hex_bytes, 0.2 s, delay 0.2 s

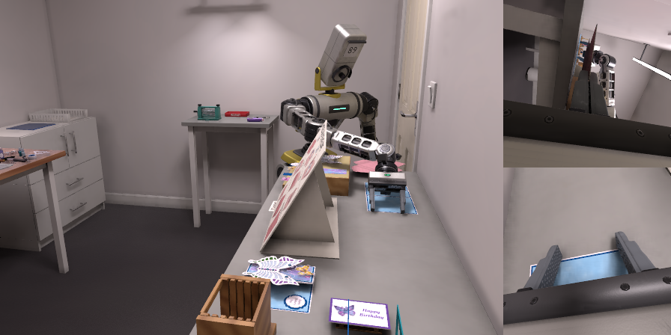R 403 472 1173, -18 60 -78, -98 0 22, 75. L 560 464 1689, -8 0 -100, 0 -100 0, 0. Base. Camera 488, -1 28 96, 100 2 0

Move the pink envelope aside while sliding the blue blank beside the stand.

7757FF74E7F57A07FF515800800800800800800FFF800800800
